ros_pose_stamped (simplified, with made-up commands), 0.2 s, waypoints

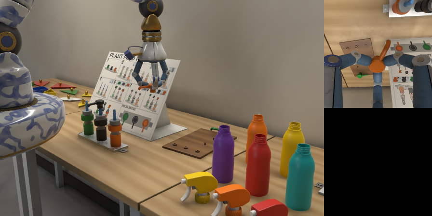R 463 -144 196, 1 1 -100, 54 84 1, 24, tips 0 -22 131, 17 9 132, -17 9 132. Base. Camera -273 -954 435, 67 70 -27, 72 -69 -1
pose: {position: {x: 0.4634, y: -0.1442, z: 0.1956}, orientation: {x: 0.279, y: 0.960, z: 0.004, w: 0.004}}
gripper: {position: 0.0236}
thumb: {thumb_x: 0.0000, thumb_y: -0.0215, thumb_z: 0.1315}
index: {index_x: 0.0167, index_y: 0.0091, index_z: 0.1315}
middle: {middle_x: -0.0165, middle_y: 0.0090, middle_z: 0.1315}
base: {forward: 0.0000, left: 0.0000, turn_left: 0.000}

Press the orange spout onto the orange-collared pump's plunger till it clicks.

pose: {position: {x: 0.4265, y: -0.1176, z: 0.1957}, orientation: {x: 0.195, y: 0.981, z: 0.002, w: -0.001}}
gripper: {position: 0.0082}
thumb: {thumb_x: 0.0000, thumb_y: -0.0115, thumb_z: 0.1255}
index: {index_x: 0.0034, index_y: 0.0013, index_z: 0.1232}
middle: {middle_x: -0.0030, middle_y: 0.0010, middle_z: 0.1224}
base: {forward: 0.0001, left: 0.0000, turn_left: 0.000}
